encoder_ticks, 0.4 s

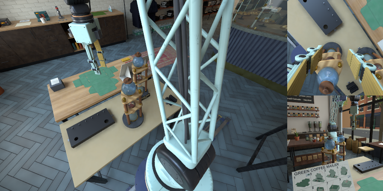R joints -3 16 111 0 53 -41, 655 34 1289, 0 0 -100, 70 -72 0, 70. Torso joints 234. Base. Camera 42 163 1661, 53 -40 -75, -60 -80 0
2014,2231,3309,2051,2654,1577,70,234,0,0,2048

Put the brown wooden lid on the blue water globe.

done
